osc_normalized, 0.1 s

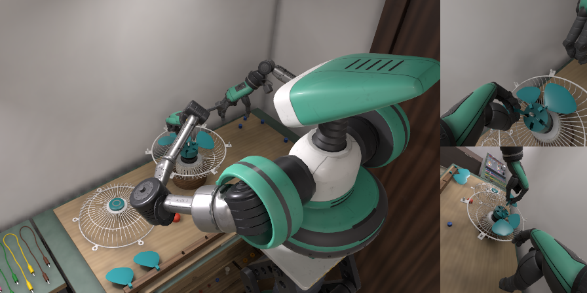R 529 -208 233, 0 1 -100, 50 87 1, 78, tips 15 0 124, 23 93 125, 6 93 125, -10 40 65, -22 39 59. L 552 19 232, 8 0 -100, -99 10 -8, 0, tips 15 -40 124, 24 -55 125, 6 -51 124, -10 -43 56, -22 -42 51. Base. Camera -349 637 1159, 56 -49 -67, -64 -77 4

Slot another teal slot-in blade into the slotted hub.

[0.000, 0.000, 0.000, 0.000, 0.000, 0.000, -0.63, 0.000, 0.000, 0.000, 0.000, 0.000, 0.000, 0.000, 0.000, 0.000, 0.000, 0.000, 0.000, 0.000, 0.000, 0.000, 0.005, -0.003, -0.004, 0.000, 0.000, 0.000, 1.00, 0.000, 0.000, 0.000, 0.000, 0.000, 0.000, 0.000, 0.000, 0.000, 0.000, 0.000, 0.000, 0.000, 0.000, 0.000, 0.000, 0.000, 0.000]
